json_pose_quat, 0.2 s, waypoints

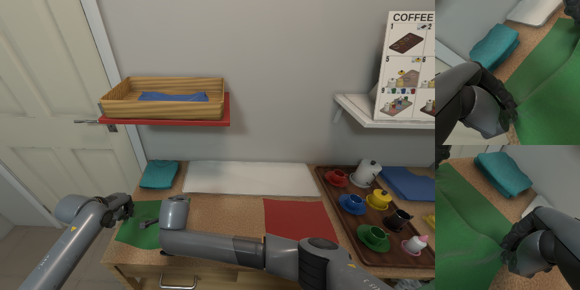R 497 192 38, 0 -2 -100, 96 27 0, 0, tips 17 48 120, 25 60 125, 6 57 122, -14 42 56. L 486 385 37, 1 1 -100, -99 14 -1, 0, tips 19 -40 121, 24 -53 123, 6 -41 121, -14 -42 56. Base. Head 6 38. Camera 136 9 674, 78 8 -62, 10 -99 0
{"right": {"position": [0.497, 0.192, 0.038], "rotation": [0.007, 0.603, 0.798, -0.006], "gripper": 0.000, "thumb": [0.017, 0.048, 0.120], "index": [0.025, 0.060, 0.125], "middle": [0.006, 0.057, 0.122], "ring": [-0.014, 0.042, 0.056]}, "left": {"position": [0.486, 0.385, 0.037], "rotation": [0.007, -0.655, 0.756, 0.000], "gripper": 0.000, "thumb": [0.019, -0.040, 0.121], "index": [0.024, -0.053, 0.123], "middle": [0.006, -0.041, 0.121], "ring": [-0.014, -0.042, 0.056]}, "base": [0.000, 0.000, 0.000], "head": [0.104, 0.665]}

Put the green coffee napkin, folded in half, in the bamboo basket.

{"right": {"position": [0.498, 0.192, 0.081], "rotation": [0.005, 0.601, 0.799, -0.010], "thumb": [0.021, 0.067, 0.110], "index": [0.024, 0.042, 0.118], "middle": [0.006, 0.049, 0.118], "ring": [-0.013, 0.041, 0.058]}, "left": {"position": [0.487, 0.386, 0.082], "rotation": [0.007, -0.656, 0.755, 0.004], "thumb": [0.021, -0.062, 0.110], "index": [0.023, -0.041, 0.118], "middle": [0.006, -0.033, 0.116], "ring": [-0.013, -0.043, 0.056]}, "base": [0.000, 0.000, 0.001]}
